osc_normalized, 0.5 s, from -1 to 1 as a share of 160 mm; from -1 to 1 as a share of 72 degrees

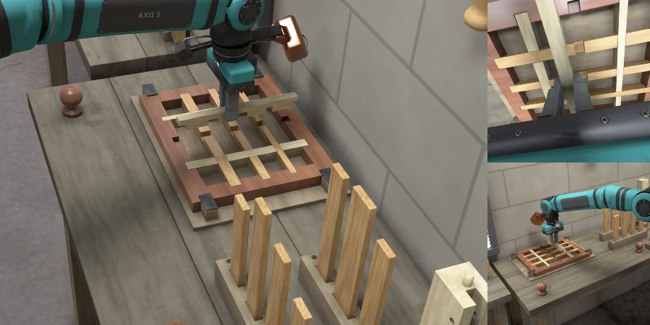R 974 -42 797, 0 0 -100, 32 95 -1, 15. Camera 139 -931 1662, 55 55 -63, 74 -67 5

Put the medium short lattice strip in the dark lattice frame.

[0.028, 0.075, -0.065, 0.001, 0.000, -0.024, 1.00]
